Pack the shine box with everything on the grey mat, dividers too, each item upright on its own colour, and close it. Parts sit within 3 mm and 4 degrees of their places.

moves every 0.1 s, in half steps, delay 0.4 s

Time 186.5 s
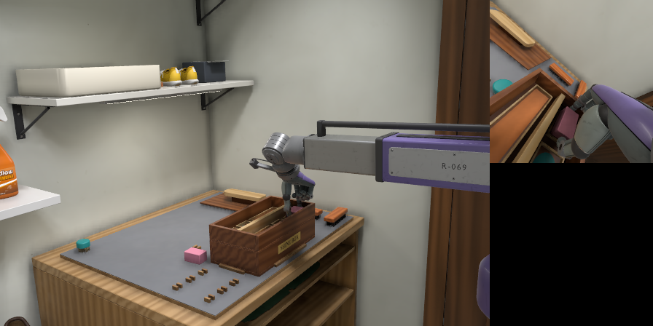C513 R534609563501600500557500582031t513511622i516581623m507533570r492529564l482531556e541558522

hold
R502480498
R502460498
R502444500i500501500m500500503r500500502l500500502
R502442500t501500500m500502508r500500503l500500505
R504462500i499500500m499502509r500502509l500500510
R502484500m499502509
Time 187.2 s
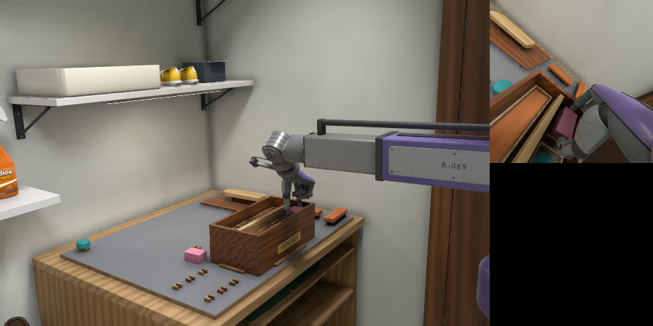C513 R534606563501600500557500582030t513512621i516582623m507533570r492529564l482531556e541555522

Rm499502508r500501506l500501508
Rm500501504r500501504l500502504
Rm500501503l500502504
Rt501498501i500503500m500501502l500501502
Rt500487502i501514497m499506509r499502506l500501502
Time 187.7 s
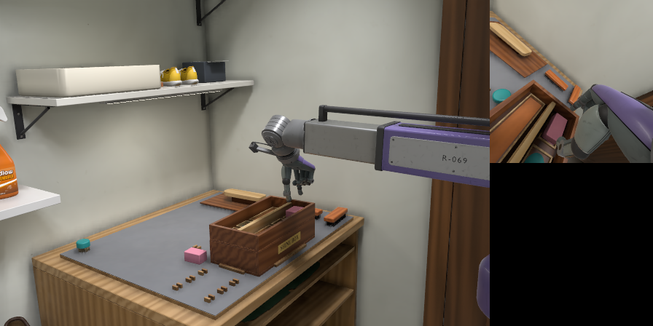C513 R534598563501600500557500582032t514512621i515583623m506535581r492530574l482531566e541549522

Rt500470498i502535487m498537529r496521528l497508517
Rt500459488i503541479m497570527r494560538l491536533
Rt499465484i503529482m499584511r496586523l488575520
Rt500479485i504516486m500564493r497575500l489581493
Ri503507493r502544488l491557477
Rt501497495m500512493r502517491l500521484
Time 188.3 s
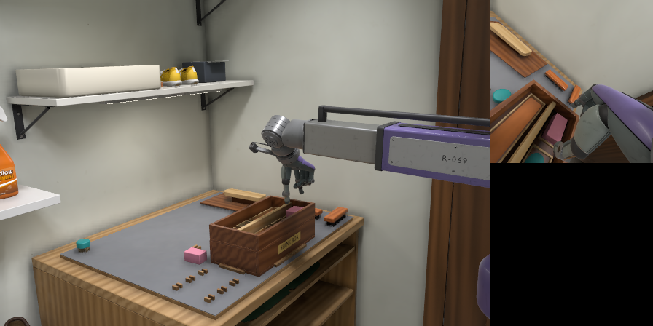C513 R534598563501600500557500582073t514492623i516606617m505554604r490540594l480536579e541549522

Rr502511493l501506493
R508496506t500502501i501494505m500496504r500500501l503499501
R517494515t500505504i500493506m500494506r500497503l502498503
R531492531m500495504l501498503
R548490548t500505503i500494505m500495504r500495504l501498502
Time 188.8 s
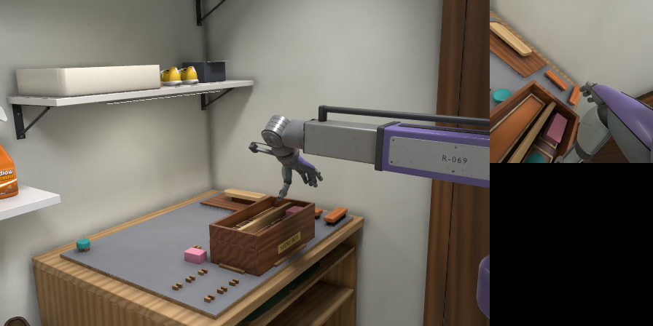C513 R534598563501600500557500582093t515464605i521631599m504631604r488626604l468621581e541549522

R563492563t500505503m500495504l501497503
R571494573500498502500t500504504
R571500575t500502501i500498501m500499500r500499501
R573504575t500506503i500496502m500498501
R573514575502498500500t501500501i500499500m500500501l500499501
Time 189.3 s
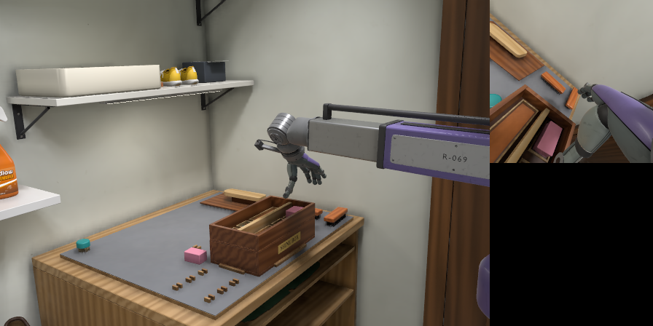C513 R542597570501600500557500582093t515469609i521622607m504625609r488624607l470618584e549547530

R571524575i500501500m500500501
R565540567i500502499
R558558558t500499500
R542564540500498500500
R525560523
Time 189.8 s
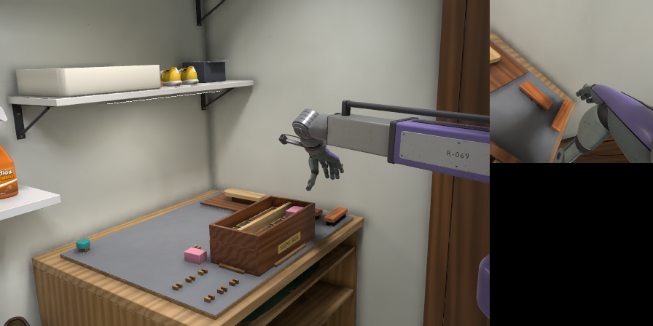C513 R560599590499600500556501583093t515474613i521618609m504621612r488622608l471616586e564550546

R510540508
R504518500502500500500
hold
hold
hold
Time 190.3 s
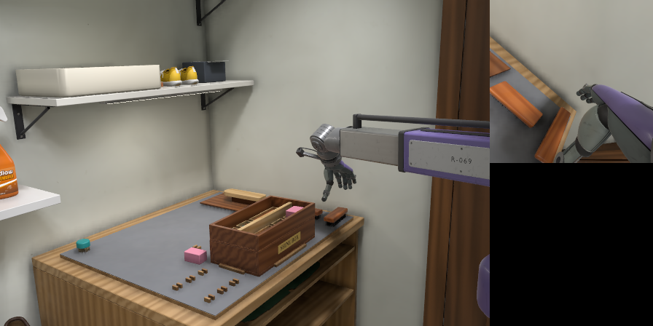C513 R570613601500600499555501584093t515473613i521620608m504622612r488622608l471616587e572562555

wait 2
R500518500
R500538500
R500552500
R502552498
R502542498
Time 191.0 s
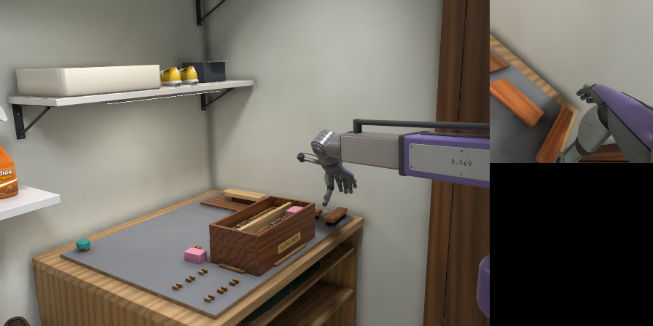C513 R570615601500600500555500584093t515473613i521620608m504622612r488622608l471616587e572563554

R502530498
hold
R500502500
hold
hold
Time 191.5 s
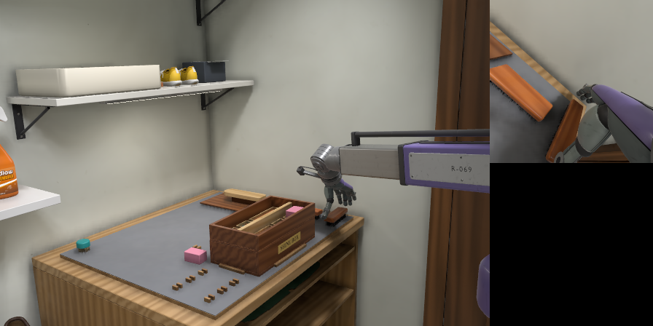C513 R570627601500600500555500584093t515473613i521620608m504622612r488622608l471616587e572574555

hold
Rt500504502i500497503m500496503r500497502
Rt500508503i500493505m500492505r500494505l501497503
Rt500511505i500490507m500490507r500491507l501494506
Rt500501502i500494504m500492505r500489507l501493507
Rt500498499i500498501m500500499r500498501l500493506
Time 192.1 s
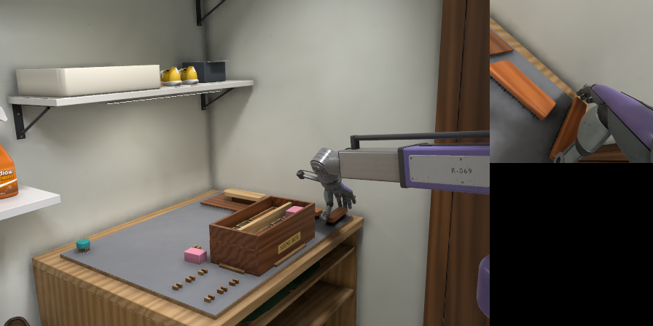C513 R570628601500600500555500584093t515473614i521620609m504621613r488621609l471616587e571574555

Rt500502501i500497501m500500498r500497501l500496503
Rt500506503i500496501
Rt499507504m500498501r500499500l500499501
R502500498t499506502i500495502l500499501
Rt499508503i500493504m500496503l500497502
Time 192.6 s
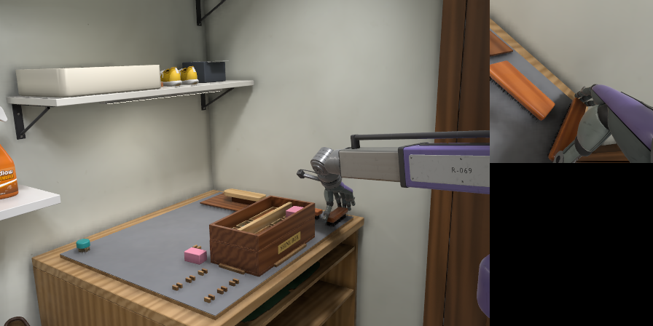C513 R570628601500600500555500584093t516474615i521615613m504615617r488615614l471607595e572574555

Rt500509502i500491504m500495502
Rt500509502i500490504m500495502l500497502
Ri499490504m500495502
R500498498m500495502
R500484498
R502464500
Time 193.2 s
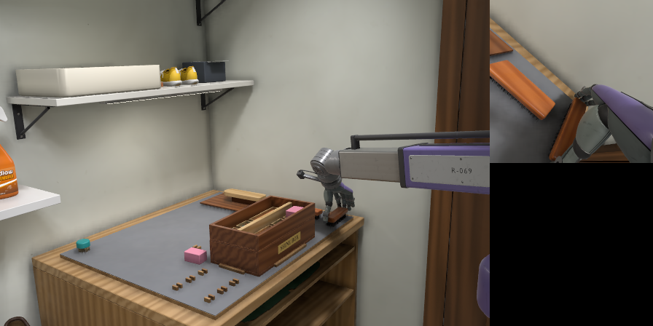C513 R570628601500600500555500584093t515480617i521613613m504613618r488615614l472604597e572574555

R502434500
R498412496
R479402487
R459410474498502500500t498507502
R436424461
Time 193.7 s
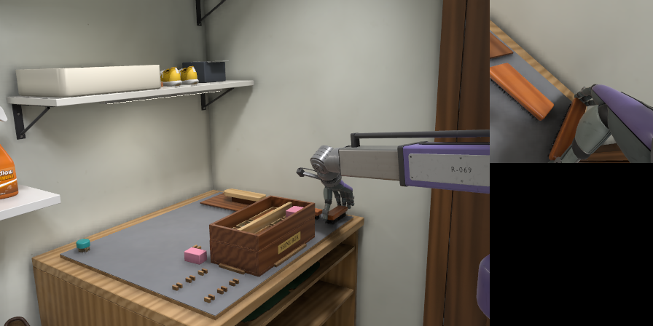C513 R570623601500600500555500584093t516481617i521613614m504613619r488614614l472602598e572568554

R422440453496502502500
R414454450
R412462448
R408472444496500502500
R408478444496502504500
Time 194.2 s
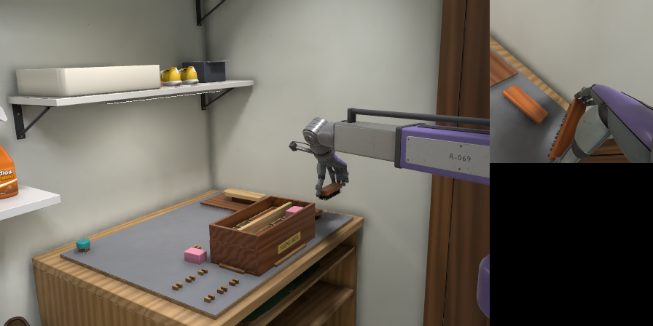C513 R560602595500600499556501583093t515481617i521613614m504613619r488615614l471602598e561550549

R408484446
R408488446496502502500
R408496444t498506502i500491504r500498501
R410502446496500502500
R428512455
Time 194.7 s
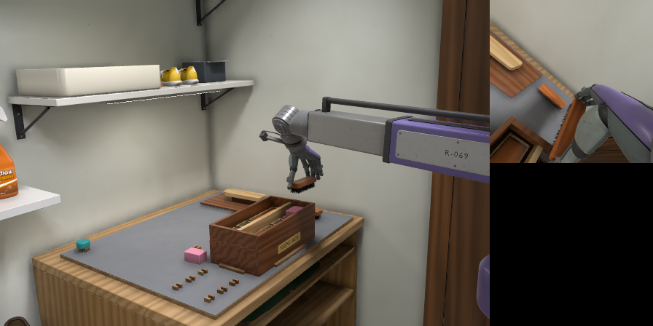C513 R536594581498600497557504582093t515481617i521613614m504613619r488615614l471602598e541544539

R449518468498500502500
R475514483
R494504494
hold
hold
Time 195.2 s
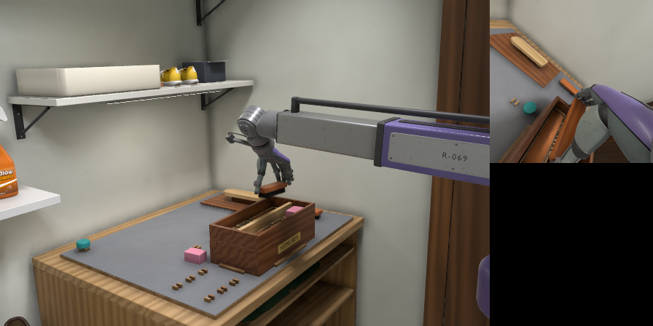C513 R514595569497600495557506582093t515481617i521613614m504612619r488614614l472602598e522545530

Rr500497501
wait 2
R502514500
R502530502500502500500
R504540502
R504540500t500506502i499492503r500499501
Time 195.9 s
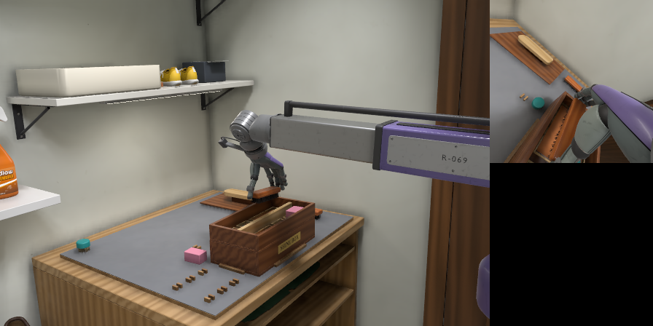C513 R512597567496600494557507582093t515480617i521613614m504612619r487613614l472602598e521546530

R504532500
R502524500
R502520500r500496502
R502516500
hold
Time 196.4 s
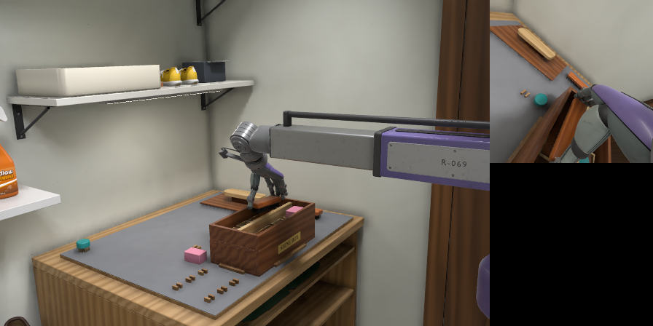C513 R512606567496600494558507581093t516480618i521613614m504612619r487613615l472602598e521554530

hold
R504502500t499505502i500494502m501497501r500498501
Rt499502501i500498501m500499501r500499500
Rt500500499i500501500m500501500r500501500
R502500500t499500499m500501499r500501499l500501499
Rt499499499i500500499m500501499r500501499l500502499
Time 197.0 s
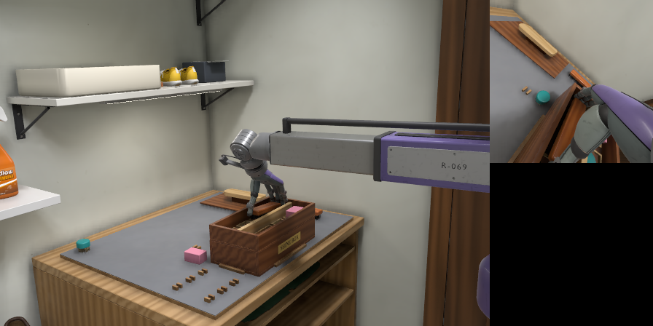C513 R512610567497600495558506581093t516480618i521613614m504612619r487613615l472602598e521557530

Rt499499499i500500499r500501499
Rt500497499i500502498m500503498r500503498l500503498
Rt500497498i500503497r500503498l500503498
R504496500502500500500t500497498i500502498
R504494500506500496500m500501499r500499500
R502490498512500494500t500497498
